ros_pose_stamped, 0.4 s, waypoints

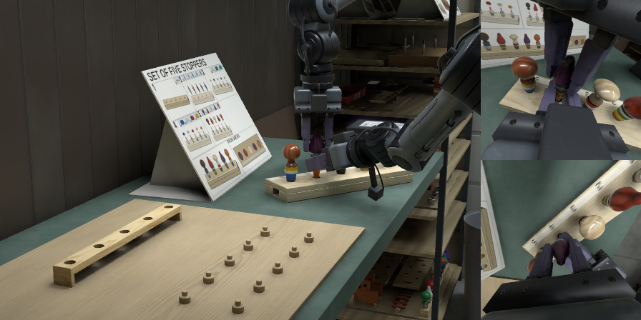R 496 -59 102, -1 0 -100, -99 -16 1, 34. L 494 -57 63, 70 -62 -36, -67 -75 0, 23. Base. Camera 370 1478 439, 18 -96 -23, -98 -18 -1
right_pose: {position: {x: 0.4956, y: -0.0594, z: 0.1020}, orientation: {x: 0.763, y: -0.647, z: -0.003, w: 0.002}}
right_gripper: {position: 0.0342}
left_pose: {position: {x: 0.4937, y: -0.0574, z: 0.0634}, orientation: {x: 0.770, y: -0.293, z: 0.530, w: 0.203}}
left_gripper: {position: 0.0226}
base: {forward: 0.0000, left: 0.0000, turn_left: 0.000}

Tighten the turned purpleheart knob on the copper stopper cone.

right_pose: {position: {x: 0.4959, y: -0.0594, z: 0.1012}, orientation: {x: 0.713, y: -0.701, z: -0.003, w: 0.002}}
right_gripper: {position: 0.0243}
left_pose: {position: {x: 0.4934, y: -0.0569, z: 0.0632}, orientation: {x: 0.770, y: -0.294, z: 0.529, w: 0.203}}
left_gripper: {position: 0.0000}
base: {forward: 0.0002, left: 0.0006, turn_left: 0.000}
